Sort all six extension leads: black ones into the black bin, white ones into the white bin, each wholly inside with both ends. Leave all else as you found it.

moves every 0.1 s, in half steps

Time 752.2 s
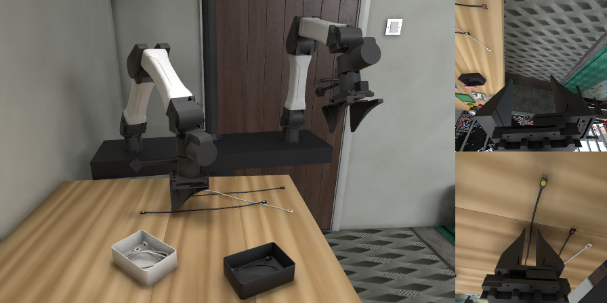C520 R464607436498600495487504599022 L581565464508595470594503535075

R499528502502500501496
R501524503
R503522504
hold
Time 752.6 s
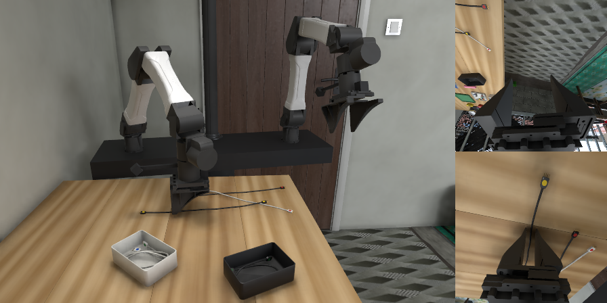C520 R464610436498600496487504599018 L581565464508595470594503535075

R499518502500500500482
hold
R501518503
R501518503502498501500
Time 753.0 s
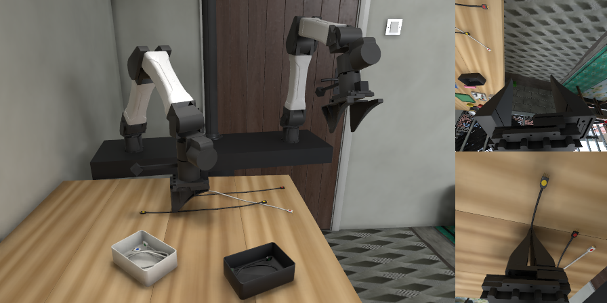C520 R464610437498600496487504599001 L581565464508595470594503535075

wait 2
R504502500500498500500
R508482497499498497500
R515448492498496495500
R523410484494494490500
R532376475490492484500
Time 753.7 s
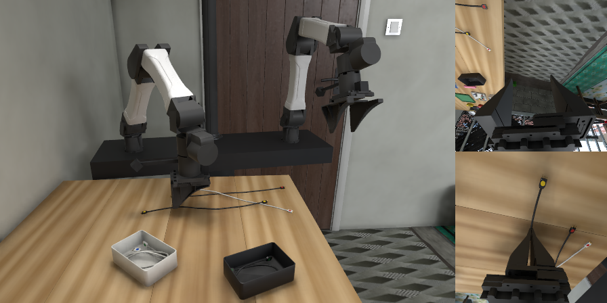C520 R465605436500600496486504599001 L581565464508595470594503535075

R538360471488490479500
R542362471487488476500
R544370472485486475500
R544380472484486473500
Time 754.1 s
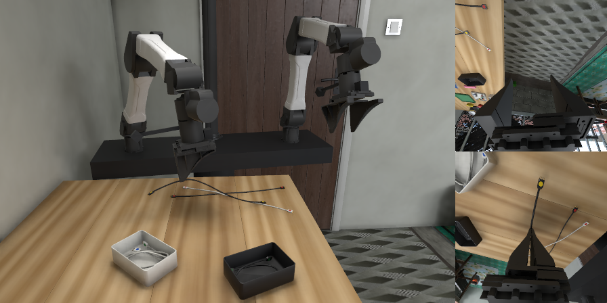C520 R471584431511599489482513598001 L581565464508595470594503535075

R544384472481484471500
R543392470479484470500
R540400466477484469500
R537414464477484469500
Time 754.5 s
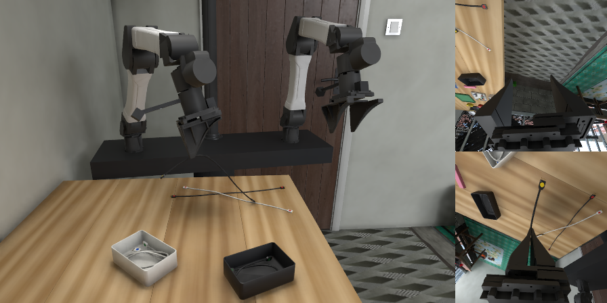C520 R480564425531593479476529593001 L581565464508595470594503535075

R537424464474482470500
R533432463472482469500
R529438456470484470500
R521446446469486472500
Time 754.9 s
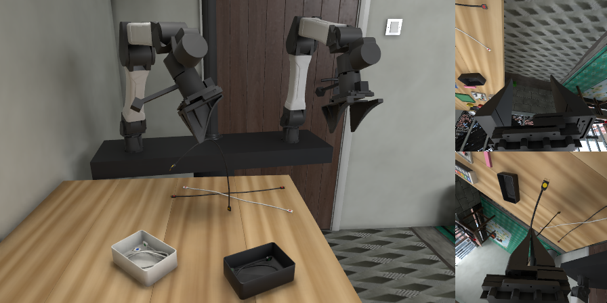C520 R485553419549582470474547585001 L581565464508595470594503535075

R516450433468488474500
R512452415467490476500
R508448404465490475500
R507454395465490477500
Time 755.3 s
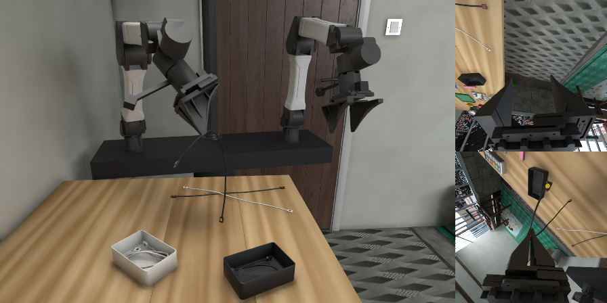C520 R488546408561569461476563574001 L581565464508595470594503535075

R512458391464488478500
R520466392462488482500
R528472398461486484500
R535478408461484484500
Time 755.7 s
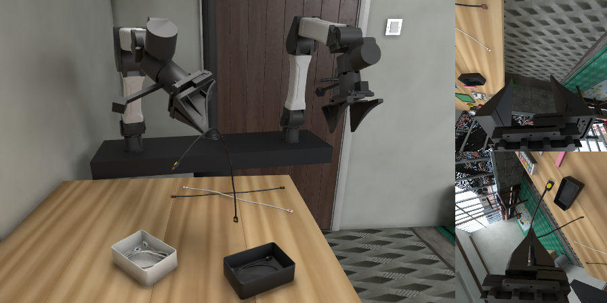C520 R491539387572549451481582554001 L581565464508595470594503535075

R537480416463484485500
R538482425464484487500
R538482434466484488500
R535486444469484490500
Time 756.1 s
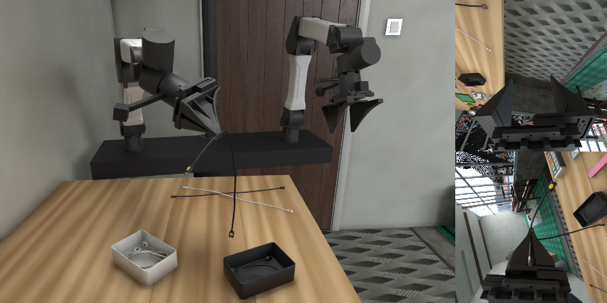C520 R497536374580532450484593534001 L581565464508595470594503535075

R530492450473486492500
R525496456477490493500
R519498465480492495500
R512498475486496498500
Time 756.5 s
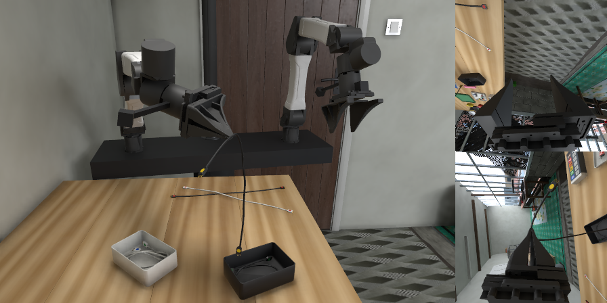C520 R502534367585521451486597519001 L581565464508595470594503535075

R508500484492496498500
R502500490
hold
R500502496497500501500
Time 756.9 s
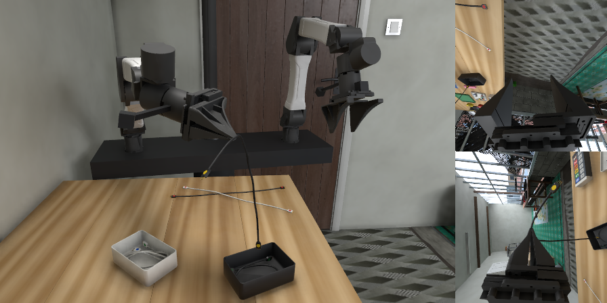C520 R503534365586519452487598515001 L581565464508595470594503535075

R501502498
hold
hold
R497506496500500500500
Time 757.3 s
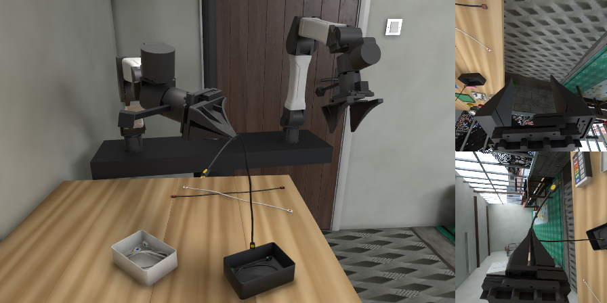C520 R503533365586519452487598515001 L581565464508595470594503535075

hold
hold
hold
hold
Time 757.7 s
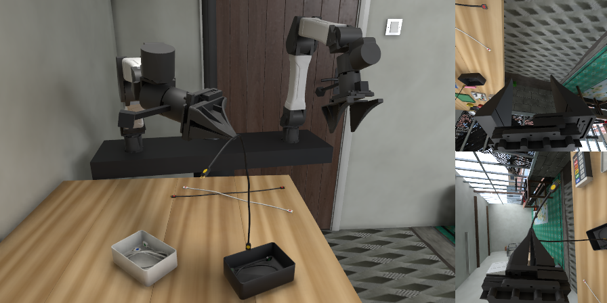C520 R503533365586519452487598515001 L581565464508595470594503535075

hold
hold
hold
hold
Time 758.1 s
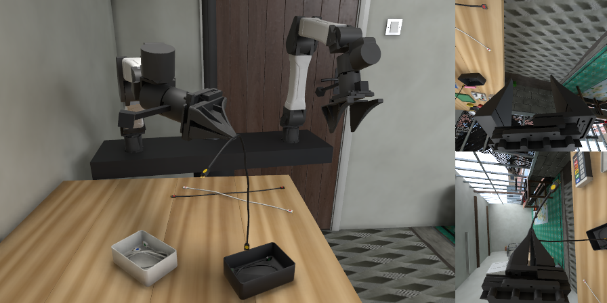C520 R503534365586519452487598515001 L581565464508595470594503535075

hold
R485512499509504504500
R470522503518508509500
R456532508526512515500
